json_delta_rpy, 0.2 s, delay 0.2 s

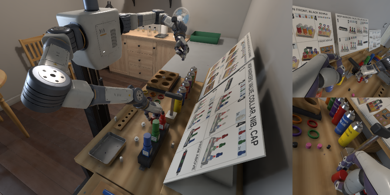R 449 -110 36, -2 4 -100, 64 77 2, 23, tips 14 27 124, 24 64 125, 6 67 125, -10 43 56, -22 42 51. L 455 153 284, -26 -72 -64, -94 34 0, 0, tips 33 -78 95, 28 -110 121, 5 -40 64, -9 -38 59, -22 -37 55. Base. Camera 684 -635 601, -37 71 -60, 89 46 -1

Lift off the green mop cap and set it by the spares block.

{"right": {"grip": 0.38, "ring": {"ring_x": 0.1, "ring_y": -1.8, "ring_z": 4.3}, "little": {"little_x": 0.1, "little_y": -1.7, "little_z": 4.7}}}
